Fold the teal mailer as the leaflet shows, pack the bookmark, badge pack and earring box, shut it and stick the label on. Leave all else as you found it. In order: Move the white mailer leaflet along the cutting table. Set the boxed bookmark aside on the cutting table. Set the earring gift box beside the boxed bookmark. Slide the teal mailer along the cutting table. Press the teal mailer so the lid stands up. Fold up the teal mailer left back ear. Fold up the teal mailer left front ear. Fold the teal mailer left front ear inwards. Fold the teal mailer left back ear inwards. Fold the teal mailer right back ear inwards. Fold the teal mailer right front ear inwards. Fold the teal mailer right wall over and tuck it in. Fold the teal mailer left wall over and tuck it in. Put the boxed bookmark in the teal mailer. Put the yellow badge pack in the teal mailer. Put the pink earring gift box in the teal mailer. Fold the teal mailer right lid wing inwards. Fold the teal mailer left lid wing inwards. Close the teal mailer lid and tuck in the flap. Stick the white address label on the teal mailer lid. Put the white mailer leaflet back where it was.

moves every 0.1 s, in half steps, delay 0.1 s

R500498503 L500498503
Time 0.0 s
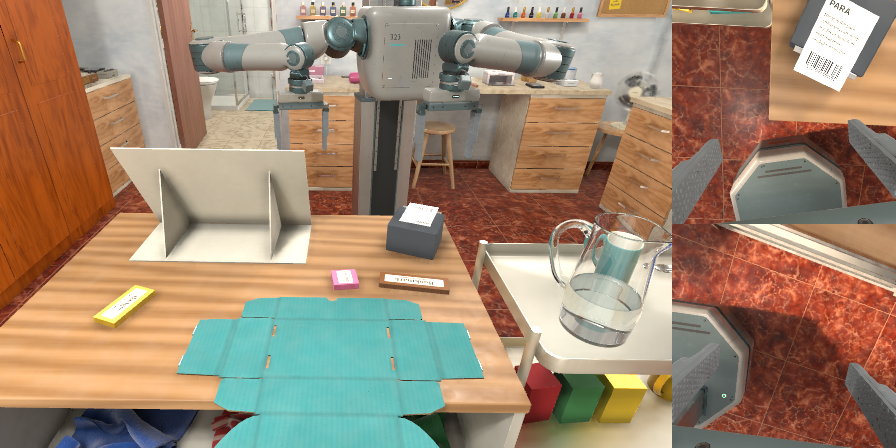C528 R477598559500600500402500482128e403534600 L573587510500600500402500482128e648530549

hold
L498498506500500503500
L493500510504498505500
L487502515506496509500e500504500
L479504519508492513500e506502502
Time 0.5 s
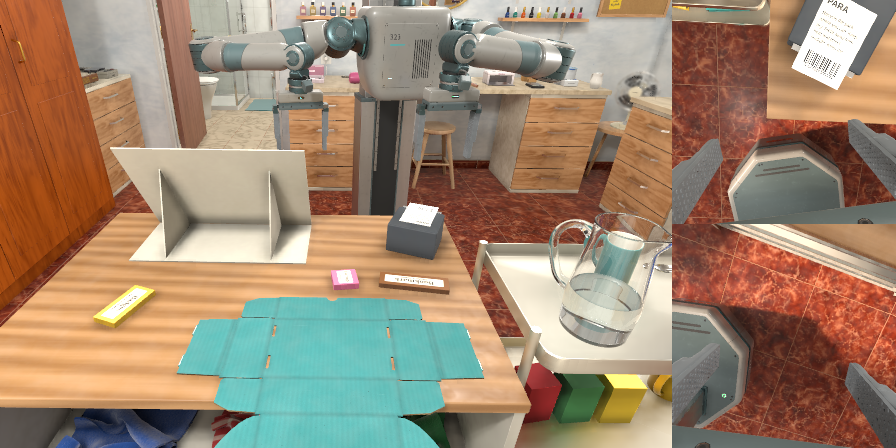C528 R477598559500600500402500482128e403534600 L572587511498600501402499481128e648531549

L471502523510490517500e506502502
L463500530512488521500e512504504
L457498535515486526500e510508503
L450496540520484530500e518508506
L444492546523480532500e518510506
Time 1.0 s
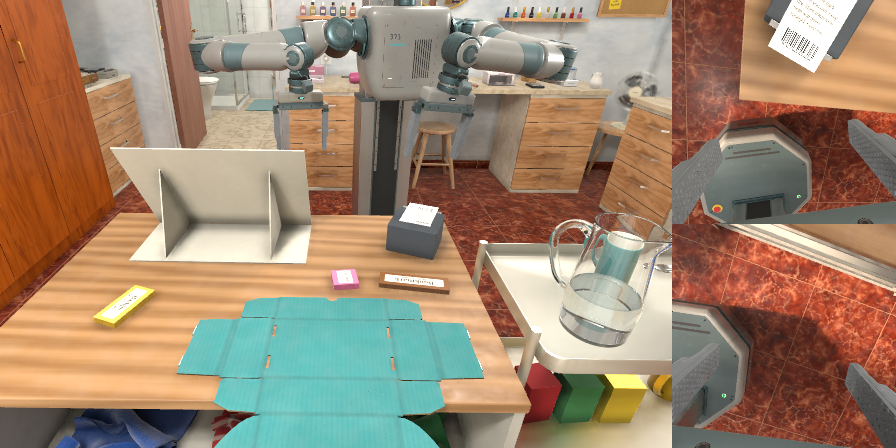C528 R477599559500600500402500482128e403534600 L566588515486599508404489474128e650531550

L437484548528476536500e520512507
L432474552532472538500e520514507
L429464549536468542500e526512509
L427452548541464542500e527514510
L426442543547460544500e529516511
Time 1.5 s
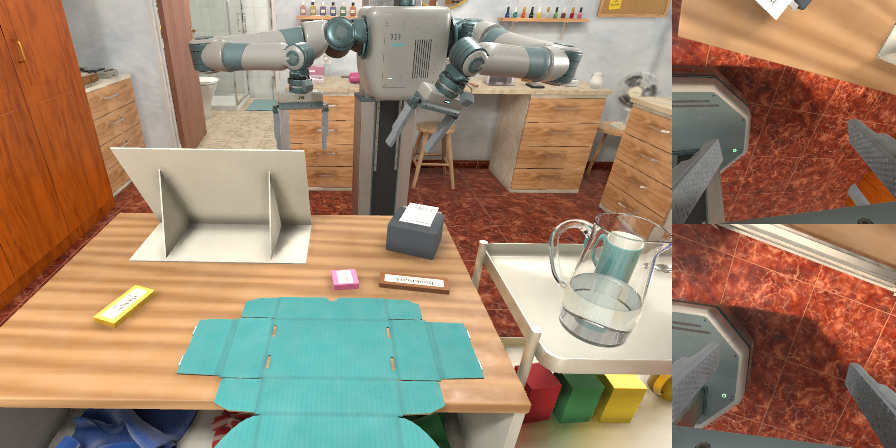C528 R477598559500600500402500482128e403534600 L550584526456587523418471451128e654533551

L428428537551456545500e531518513
R502498501 L432418525556452546500e531520513
L438406514561450545500e534518515
L447400498568446545500e534520515
L455394480574444545500e531524515
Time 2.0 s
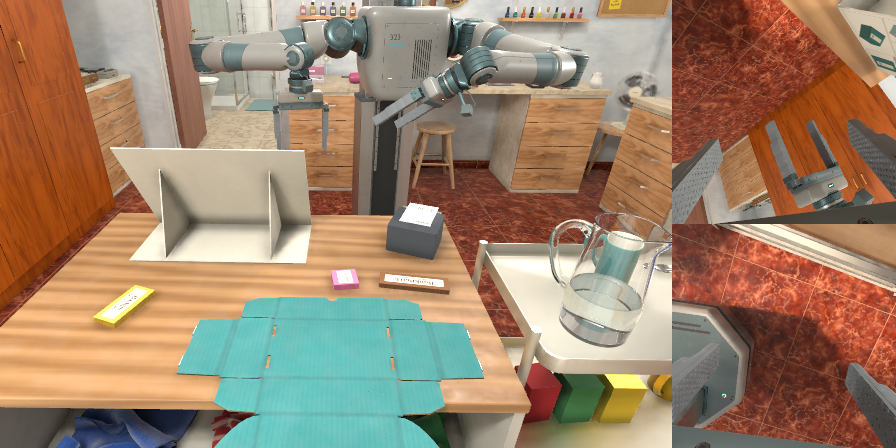C528 R477598559500600500402500482128e403534600 L536568531423556530450476417128e661535554

L470394460580442544500e534524518
L482396440585440543500e536522519
L499404420592438540500e537522520
L516420400596436538500e536526522
L534438386599436538500e538524523
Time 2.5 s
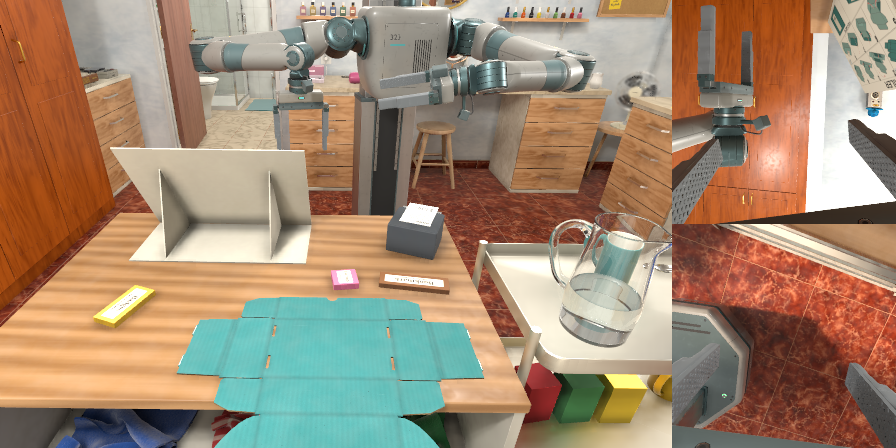C528 R477599559500600501402500482128e403534600 L530547520402514511493525403128e668538557

L551462376603436536500e535526523
L566490370605436536500e535524523
L577516373607438534500
L577542385606442531500
L567558405606448528500
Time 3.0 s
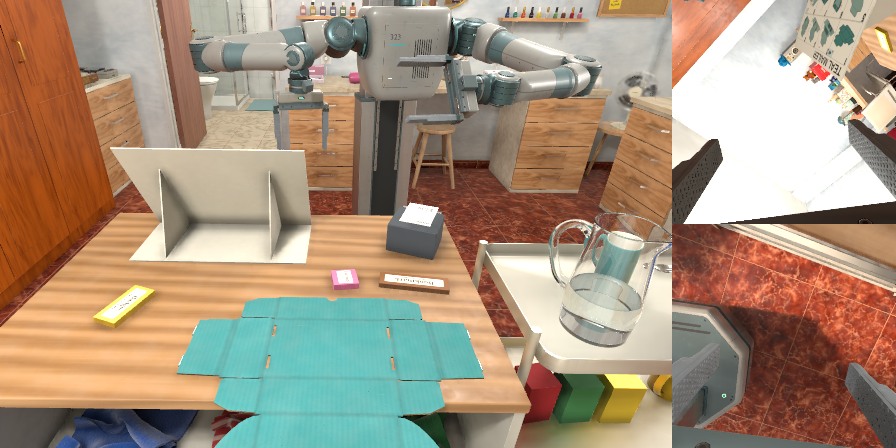C528 R477599559500600500402500482128e403534600 L542543493405497468514586451128e676542562

L551570428600454526500
L537578450595462523500e497510500
L533586465589464518500e496508499
L553598469584462507500e502502501
L590614469576456494500e514496508
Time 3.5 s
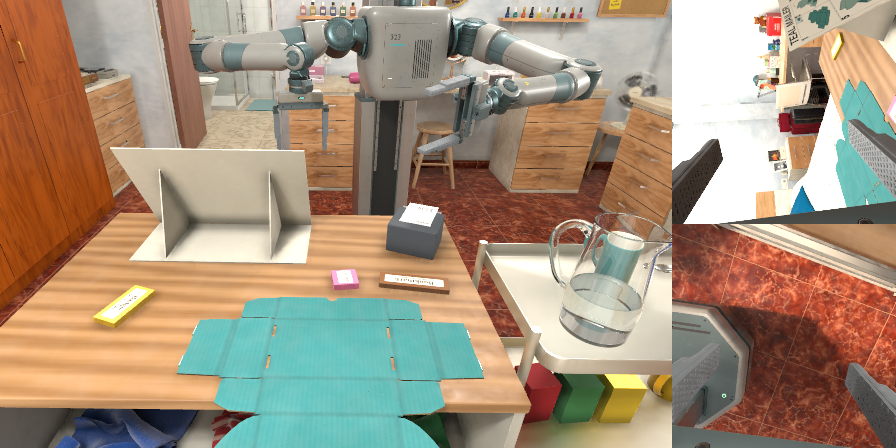C528 R477598559500600500402500482128e403534600 L552559479419515443501597523128e678545564

L633624471565454479500e534484518
L666624481557456467500e544480525
L681616497551460461500e549474528
L681602514551466458500e546476529
L672588530550470460500e538470523
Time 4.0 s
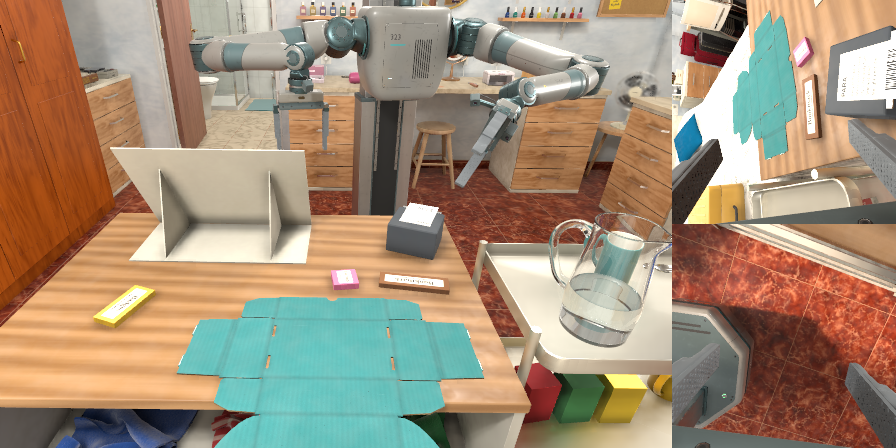C528 R477598559500600500402500482128e403534600 L582584475446554436502577564128e685543569

L659570540549472464500e531468518
L646554551548474466500e525464513
L633540559545478469500e522470514
L620526563544482470500
L609516568543484475500
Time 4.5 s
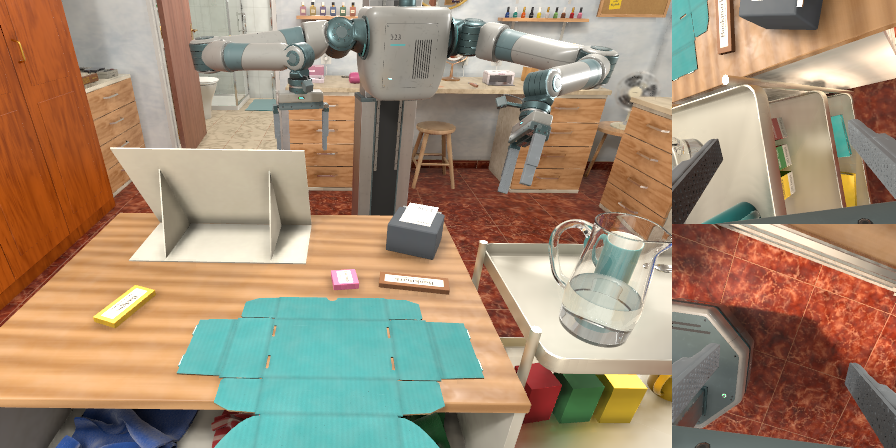C528 R477598559500600500402500482128e403534601 L613598484474584453503549587128e693537574

L601506569541486478500
L591500569537488480500
L579494568535490483500
L569490565532492484500
L559488561529492487500
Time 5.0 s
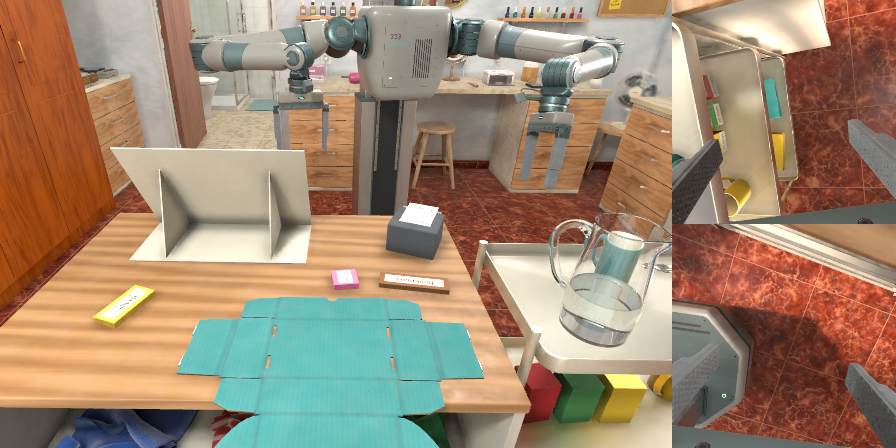C528 R477598559500600500402500482128e403534601 L633599499490597478500523597128e697530576

L551486555527494487500
L545486550523496489500e503492502
L538486543520496493500
L530488537516498495500
L521488528512498497500
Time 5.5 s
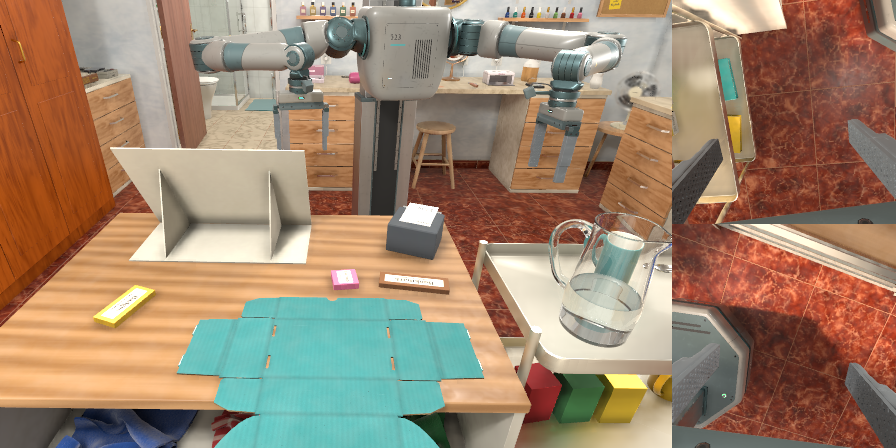C528 R477599559500600501402500482128e403534600 L643597510498600495497505600128e699527578

L515492521508500496500
hold
L505498506
hold
hold
L500498503
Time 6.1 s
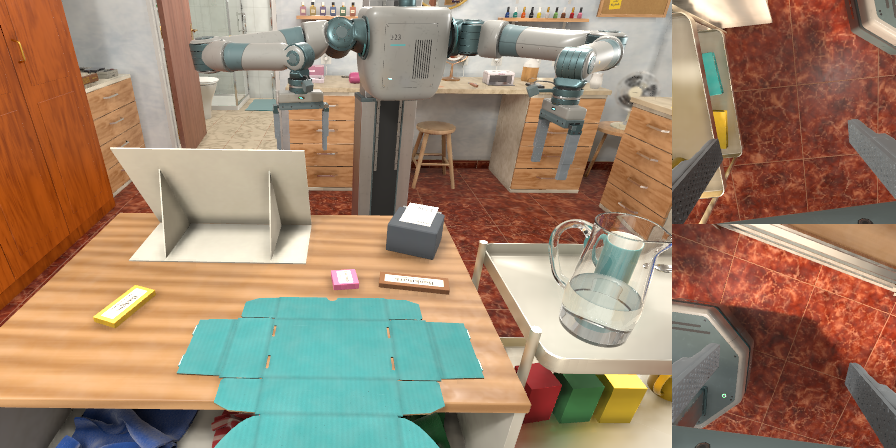C528 R477598559500600500402500482128e403534600 L645596513500600500497500600128e700526579

hold
L499496504
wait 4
R502498504
R506498505501500498500
R511498508502502497500
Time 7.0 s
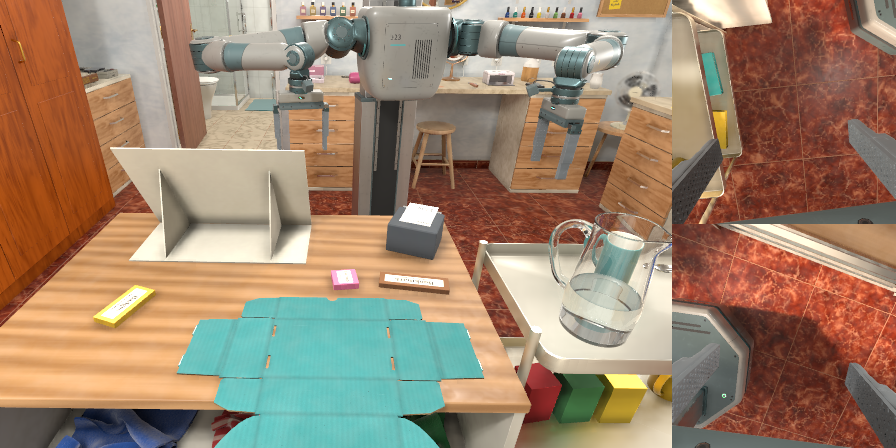C528 R477598559500600500402500482128e403534600 L645596513500600500497500600128e700526579

R519498511505502494500
R524498515507504490500
R533496519508506486500e504498495
R541494522510508483500e500494497
R547492527514508481500e498496496
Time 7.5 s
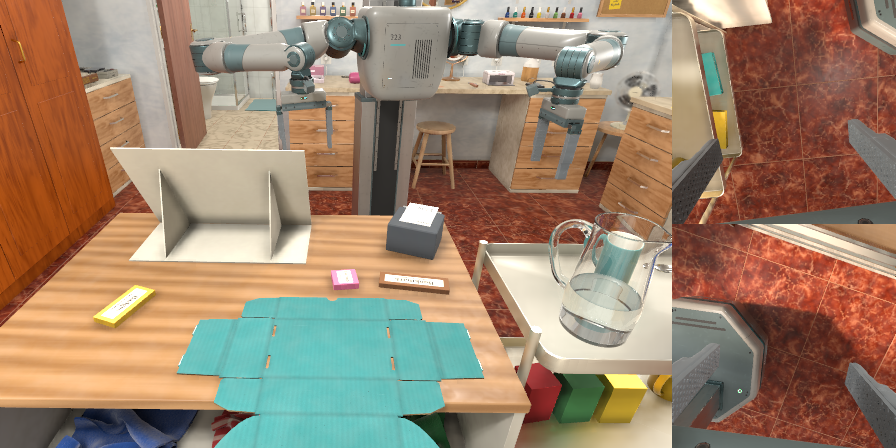C528 R482598562507600505401507485128e403535600 L645596513500600500497500600128e700526579

R555488530517510477500e503504492
R561484532519512474500e502502494
R567480534521514471500e506504492
R573474536524516471500e500504493
R579466538527518467500e503504492
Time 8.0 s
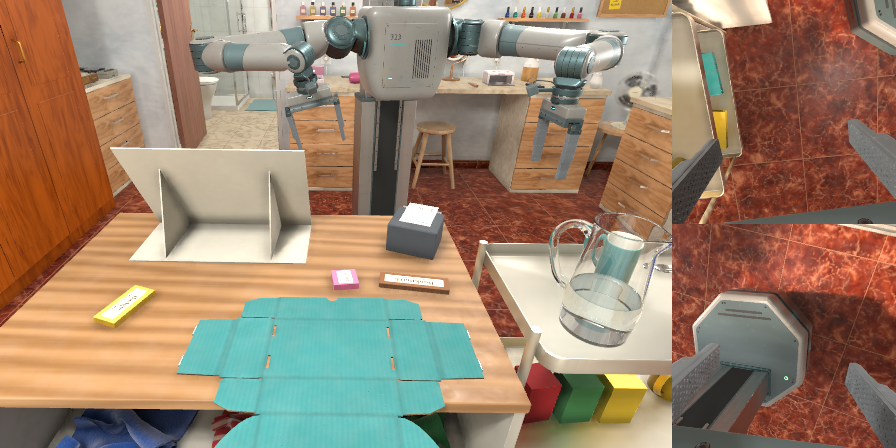C528 R494596568525595516404526495128e403534599 L645596513500600500497500600128e700526579

R582456538529520467500e502500491
R585446536533522465500e503500490
R588438532536526465500e504500488
R590428529540528462500e503500490
R591418522543530462500e504502488
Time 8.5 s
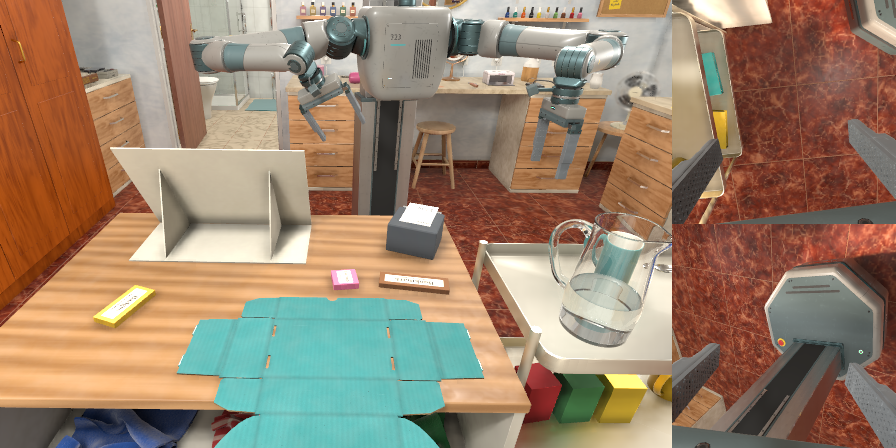C528 R511586575550581531414547518128e404534597 L645596513500600500497500600128e700526579

R589408514546534462500e507500488
R586398504550536462500e504498488
R582392493553538462500e503494490
R578386478557540463500e501496488
R572382463561542465500e501496488
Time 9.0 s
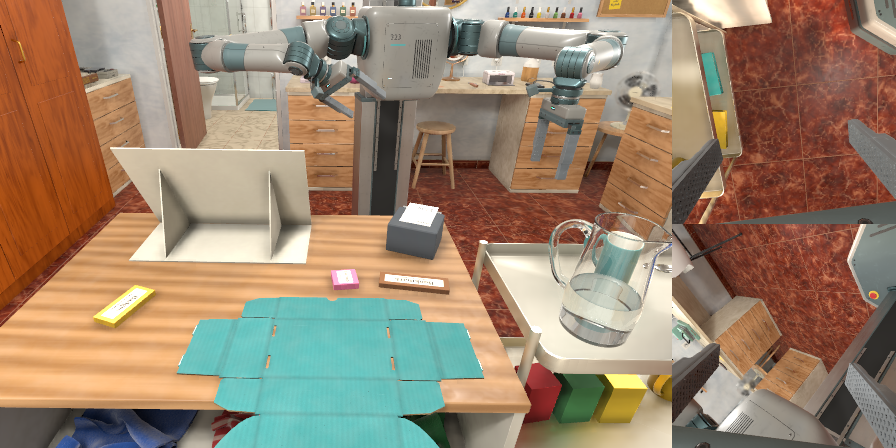C528 R528568577575554538434554552128e405533595 L645596513500600500497500600128e700526579

R565380449565544466500e501496488
R556380434567546467500e503496490
R546386417571548468500e503494490
R535392402574548470500e505494486
R523404388577548473500e505492486
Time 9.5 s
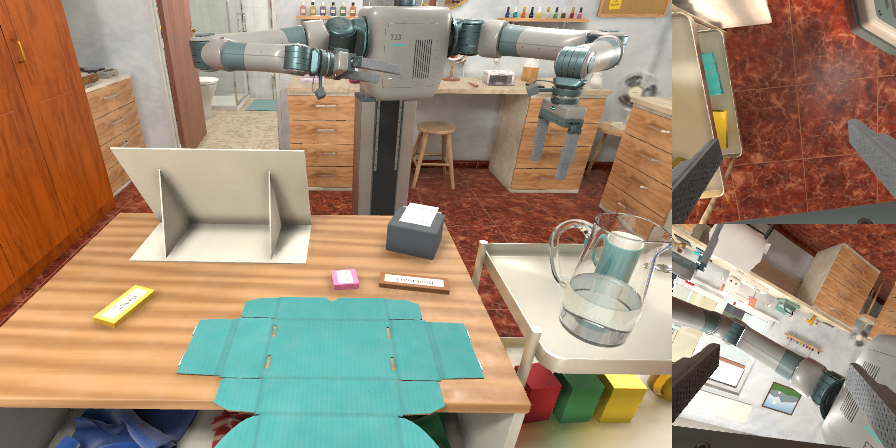C528 R542541564596514525472527592128e405532593 L645596513500600500497500600128e700526579

R514418376581548475500e502490487
R503434368582550476500e503490490
R492452362585550479500e503488490
R482472360587550480500e502486491
R472494360589548481500e503486490
